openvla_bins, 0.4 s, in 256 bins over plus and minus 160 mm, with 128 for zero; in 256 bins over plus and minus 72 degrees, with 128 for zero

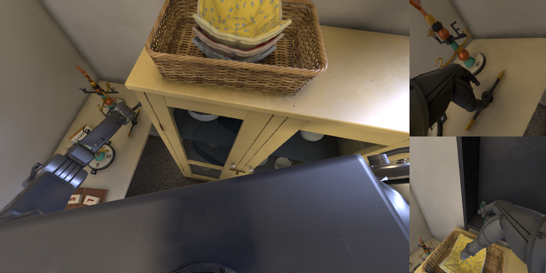R 122 -310 71, -64 13 76, 12 -96 26, 81, tips 13 -10 103, 18 89 104, 3 90 105, -11 90 102, -24 88 86. L -365 -93 812, 8 31 95, 81 53 -24, 22, tips 12 -15 104, 13 -64 105, 5 -36 62, -8 -33 55, -18 -33 50. Base. Camera 750, 0 -41 -91

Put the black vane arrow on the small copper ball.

128 128 128 128 128 128 255 128 128 128 128 128 128 128 128 128 128 128 128 128 128 128 126 138 149 128 128 128 71 128 128 128 128 128 128 128 128 128 128 128 128 128 128 128 128 128 128
